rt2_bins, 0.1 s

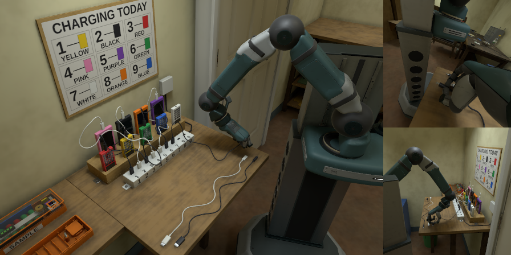R -19 -321 28, -32 20 -93, 58 82 -2, 0, tips 18 36 106, 19 55 108, 7 44 63. Base. Camera 883 -324 749, -79 -18 -59, -23 97 0

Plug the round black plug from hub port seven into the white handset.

0 126 120 135 113 136 120 254 128 128 128 128 128 128 128 128 128 128 128 128
